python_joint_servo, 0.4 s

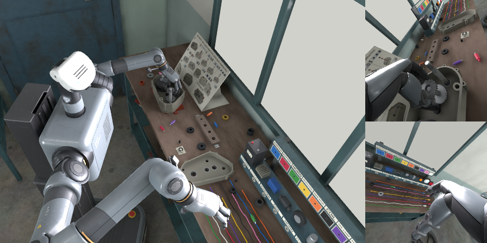R joints 52 101 -21 125 92 -79 46, 517 -299 450, 0 0 -100, 100 0 0, 96, tips 17 -13 122, 29 106 123, 6 107 125, -18 107 121. L joints -37 50 41 109 87 -70 -42, 329 581 117, 1 0 -100, -94 35 -1, 40, tips 16 -14 124, 26 -71 125, 6 -70 124, -14 -42 57. Torso joints 687. Base. Camera 451 -707 1303, -2 66 -75, 99 9 5
right.servo_j([0.900, 1.765, -0.373, 2.185, 1.599, -1.374, 0.811])
right.gripper.move(0.096)
right.move_thumb(0.017, -0.013, 0.122)
right.move_index(0.029, 0.106, 0.123)
right.move_middle(0.006, 0.107, 0.125)
right.move_ring(-0.018, 0.107, 0.121)
left.servo_j([-0.643, 0.875, 0.715, 1.899, 1.513, -1.223, -0.726])
left.gripper.move(0.040)
left.move_thumb(0.016, -0.014, 0.124)
left.move_index(0.026, -0.071, 0.125)
left.move_middle(0.006, -0.070, 0.124)
left.move_ring(-0.014, -0.042, 0.057)
torso.move(0.687)
base.move(0.000, 0.000, 0.000)

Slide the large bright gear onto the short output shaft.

right.servo_j([0.899, 1.766, -0.373, 2.185, 1.600, -1.373, 0.810])
left.servo_j([-0.620, 0.839, 0.672, 1.854, 1.515, -1.191, -0.817])
left.gripper.move(0.025)
left.move_thumb(0.017, -0.029, 0.122)
left.move_index(0.025, -0.063, 0.123)
left.move_middle(0.006, -0.065, 0.123)
left.move_ring(-0.013, -0.042, 0.056)
